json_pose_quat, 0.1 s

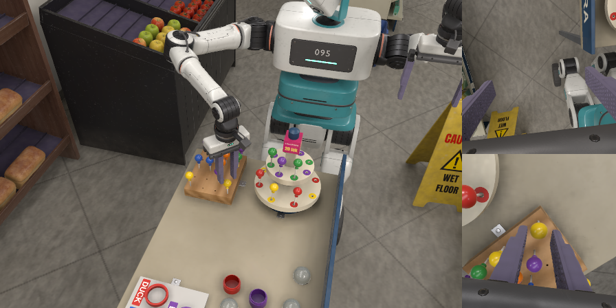R 507 -219 78, 0 0 -100, 68 -73 0, 33. L 340 300 353, 0 0 -100, 0 -100 0, 128. Base. Camera 1386 25 1027, -71 -19 -68, -25 97 0
{"right": {"position": [0.507, -0.219, 0.078], "rotation": [0.000, 0.931, 0.366, 0.002], "gripper": 0.033}, "left": {"position": [0.340, 0.300, 0.353], "rotation": [0.000, 1.000, 0.001, 0.000], "gripper": 0.128}, "base": [0.000, 0.000, 0.000]}

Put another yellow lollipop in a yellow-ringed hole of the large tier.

{"right": {"position": [0.507, -0.218, 0.075], "rotation": [0.000, 0.931, 0.365, 0.002]}}
